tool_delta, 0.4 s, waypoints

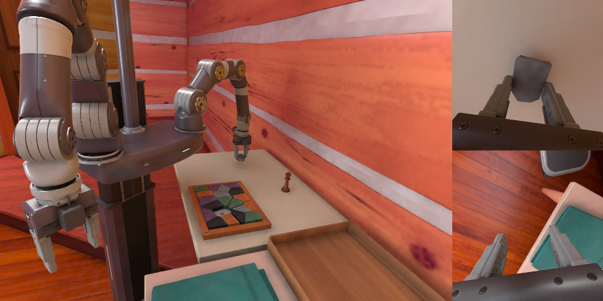R -269 362 351, -1 100 0, 60 0 80, 65. L 113 544 1269, 0 100 1, 95 0 30, 47. Base. Camera 614, 2 38 93, 100 -5 0

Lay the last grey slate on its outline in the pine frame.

R500500500500500500500 L416465499500499449492 B500500500
